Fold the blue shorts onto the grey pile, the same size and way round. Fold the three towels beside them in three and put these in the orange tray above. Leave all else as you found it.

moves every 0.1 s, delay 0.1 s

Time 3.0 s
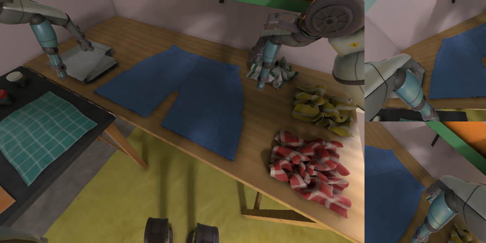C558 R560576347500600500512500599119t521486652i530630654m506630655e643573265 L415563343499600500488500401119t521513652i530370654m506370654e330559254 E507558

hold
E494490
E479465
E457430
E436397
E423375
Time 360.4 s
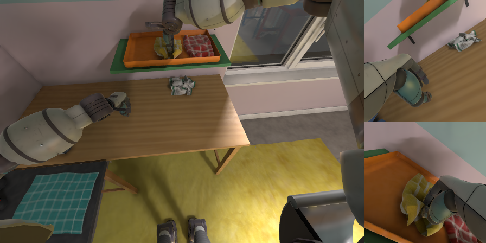C554 R479597440499599514490486599000t521552650i529572654m506573654e572511342 L421644368498598518511518402024t521464653i530420655m505420655e342593251 E494554

R502503499496500500500
R503504498495500500500
R503504498495500500500e498499500
R503504498495500499500
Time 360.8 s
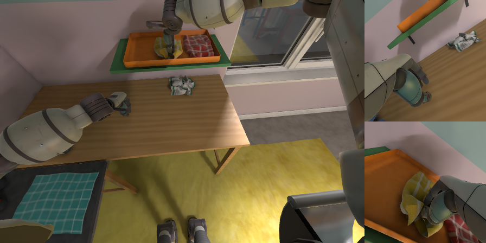C554 R480598440499599510490489599000t521552650i529572654m506573654e572511343 L421644368498598518511518402024t521464653i530420655m505420655e342593251 E494554

R502502499495500499500
R502504499495500500500
R502503499497500500500
hold
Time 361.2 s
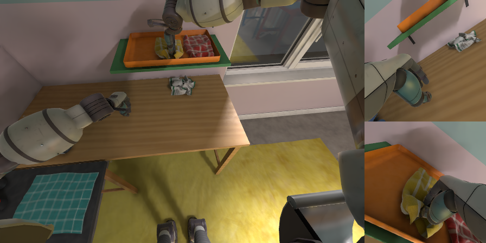C554 R481600439500600504490496599000t521552650i529572654m506573653e571512343 L421644369498598518511518402024t521464653i530420655m505420655e342594251 E494554

hold
R500500500
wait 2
R500502500
R500504500
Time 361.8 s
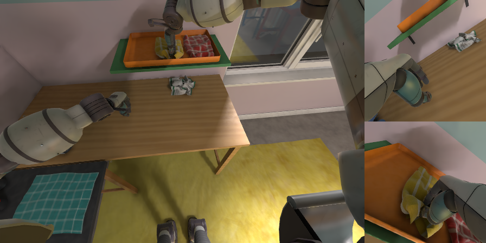C554 R481600439500600502490498600000t521552650i529572654m506573653e572512343 L421644369498598518511518402024t521464653i530420655m505420655e342593251 E494554

R500506500
R500506500
R500505500
hold
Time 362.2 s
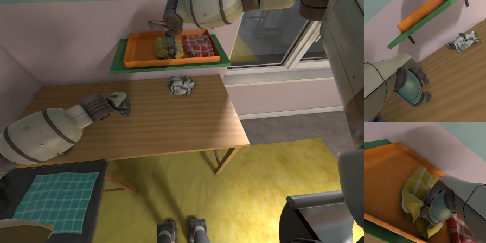C554 R481602439500600502490498600000t521552650i529572654m506573653e571513343 L421644369498598518511518402024t521464653i530420655m505420655e342593251 E494554

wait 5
Rt503519492i501484494m500493497
Rt502507498i501492497m500497499
Rt500494502i500501500m500501501
Rt499489503i500504501m500503501
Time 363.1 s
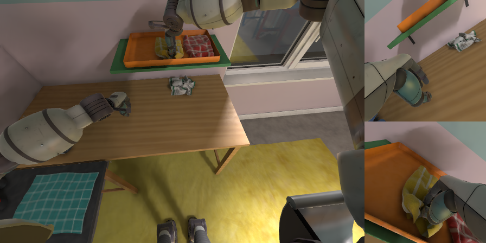C554 R481602439499600502490498600000t522552650i530572654m506573654e572513343 L421644369498598518511518402024t521464653i530420655m505420655e341594251 E494554

Rt499488503i500505501
Rt500489502
Rt500491501i500503500m500502500
Ri500502500
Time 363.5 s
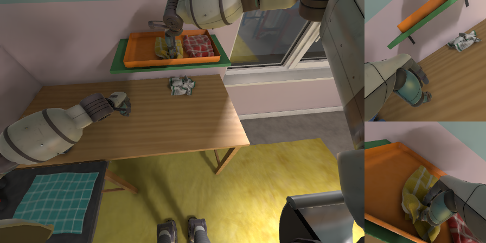C554 R481602439499600502490498600012t521543653i530575654m506575654e571513343 L421644369498598518511518402024t521464653i530420655m505420655e342593251 E494554

Rt501492500i500503500m500504500
Ri500501500m500502500
Rt501492501i500503500m500503500
R500504500t500493501m500503500
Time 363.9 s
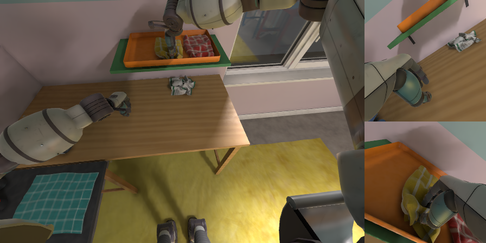C554 R481602439500600502490498600021t521536653i530578654m506578654e571513343 L421644369498598518511518402024t521464653i530420655m505420655e342593251 E494554

Rt500492501i500505500m500505500
Ri500503500
R500503499t500492500i500504500m500504500
Rt500492500i500503500
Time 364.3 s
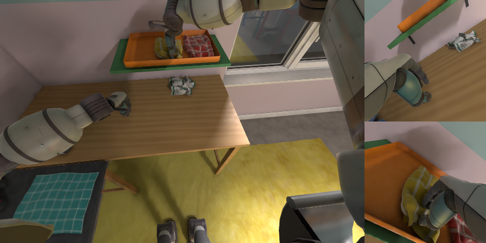C554 R481602439500600502490498600029t521532653i530582654m506582654e571513344 L421644369498598518511518402024t521464653i530420655m505420655e342593251 E494554

R500504500t501491500i500504500m500504500
R500503500t501492500i500504500m500504500
Rt501492501i500505501m500506501
Rt501493501i500504500m500506501
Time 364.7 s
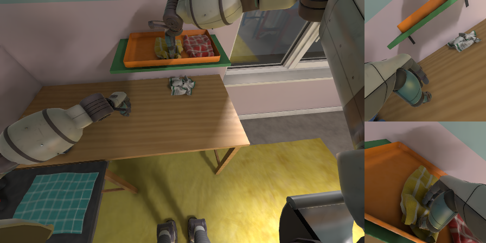C554 R481602439500600502490498600041t521525653i530587654m506587654e571513343 L421644369498598518511518402024t521464653i530420655m505420655e342593251 E494554

Rt501492501i500505500m500507501
R500504500i500504500m500506500
Rt500493500i500504500m500506500
Rt500494500i500503500m500506500
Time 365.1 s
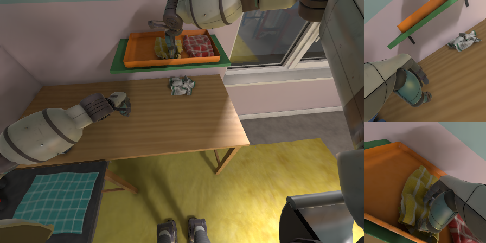C554 R481602439500600502490498600052t522520653i530592655m506594655e571513343 L421644369498598518511518402024t521464653i530420655m505420655e342593251 E494554

hold
R500503500
Rt500499500i500499500
Rt500507500i500496500m500498500
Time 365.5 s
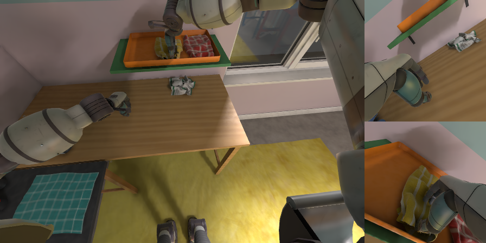C554 R481602439500600501490498600058t521518653i530595655m506598655e571513343 L421644369498598518511518402024t521464653i530420655m505420655e342593251 E494554

Rt501514499i500492499m500495499
Rt501519498i500490499m500494499
Rt501513498m500494499
Rt500505500m500496500
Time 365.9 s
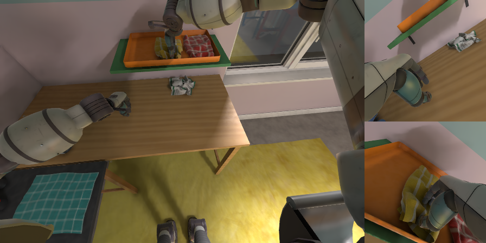C554 R481602439500600502490498600037t522532652i530586654m506593654e571513344 L421644369498598518511518402024t521464653i530420655m505420655e342593251 E494554

R500502500t500499501m500497500
Rt500498501
Rt500497501m500498501
R500500500i500501501
R500498500t500496501
R500494500501500500500t500497501m500499500
